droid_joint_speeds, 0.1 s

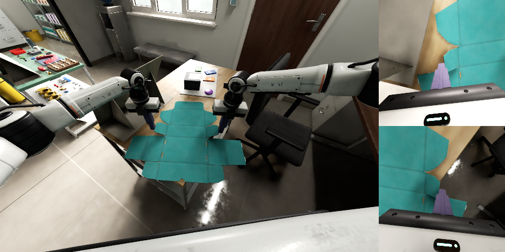R joints 96 38 -116 87 -82 66 -123, 513 -210 844, 1 5 -100, -18 -98 -5, 0. L joints 76 19 -81 62 -102 86 -148, 574 125 844, -1 -5 -100, -18 -98 5, 0. Torso joints 368. Base. Head -7 50. Camera 146 -9 1332, 64 -8 -76, -12 -99 0

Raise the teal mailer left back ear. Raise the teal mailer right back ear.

[0.07, -0.01, 0.02, 0.03, 0.26, -0.27, -0.06, 1.00, -0.01, -0.08, 0.18, -0.03, 0.21, -0.02, 0.03, 1.00, -0.006, 0.000, 0.000, 0.00, 0.00, 0.00]
